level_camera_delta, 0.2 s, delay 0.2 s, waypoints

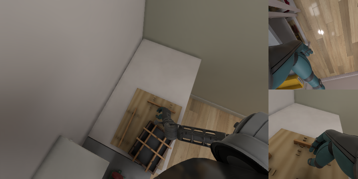R 169 871 158, -34 93 13, 47 5 88, 19, tips 15 30 124, 24 63 125, 6 64 125, -10 40 66. L 178 811 -538, -24 32 -92, 7 -94 -34, 96, tips 15 12 123, 21 -106 124, 4 -106 125, -13 -107 122. Base. Head -35 69. Camera 970, 0 93 37, 100 0 0

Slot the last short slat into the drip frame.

R515500555506496497499t500500500i500500500m500500500r500500500 L499500501500500500500i500500500m500500500 B500500500 E501500
